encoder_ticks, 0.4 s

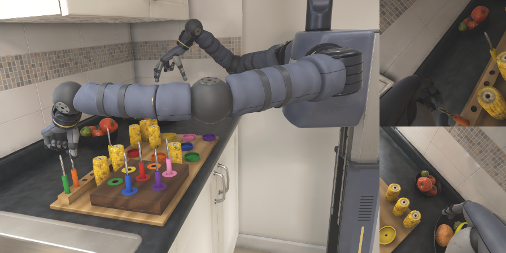R joints 69 54 -40 111 -119 99 -140, 544 -283 246, 0 0 -100, 100 0 0, 96, tips 15 -12 123, 23 106 124, 6 106 125, -10 40 66, -21 39 60. L joints 84 29 -76 38 105 -59 -42, 757 245 125, 7 -7 -100, -73 68 -10, 7, tips 17 -32 106, 18 -63 108, 6 -43 74, -10 -40 66, -21 -39 60. Torso joints 732. Base. Camera 353 971 437, 9 -95 -31, -100 -8 -6
2835,2664,1596,3312,699,3171,460,96,15,-12,123,23,106,124,6,106,125,-10,40,66,-21,39,60,3008,2373,1183,2478,3243,1378,1573,7,17,-32,106,18,-63,108,6,-43,74,-10,-40,66,-21,-39,60,732,0,0,2048

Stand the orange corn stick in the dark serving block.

2835,2664,1596,3312,698,3171,460,96,15,-12,123,23,106,124,6,106,125,-10,40,66,-21,39,60,3000,2371,1185,2476,3242,1385,1568,6,17,-34,106,18,-61,108,6,-43,74,-10,-40,65,-21,-39,60,732,0,0,2048
